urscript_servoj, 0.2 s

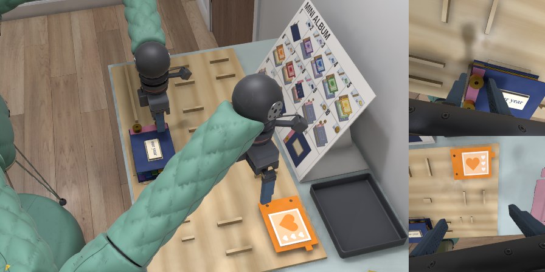R joints 99 82 -72 100 -84 116 -160, 625 -662 238, 0 0 -100, 0 -100 0, 110. L joints 104 2 -94 104 -77 83 92, 550 -275 71, 0 0 -100, -14 -99 0, 36. Torso joints 455. Camera 290 -1255 1065, 25 64 -72, 92 -39 -2
servoj([1.7252, 1.4226, -1.2581, 1.7398, -1.4691, 2.0204, -2.7986]) # right
rq_move(0) # right
servoj([1.8163, 0.0378, -1.6391, 1.8129, -1.3525, 1.4567, 1.6132]) # left
rq_move(171) # left
set_torso([0.455])

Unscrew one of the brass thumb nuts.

servoj([1.7814, 0.0410, -1.6094, 1.8148, -1.3801, 1.4884, 1.1366]) # left
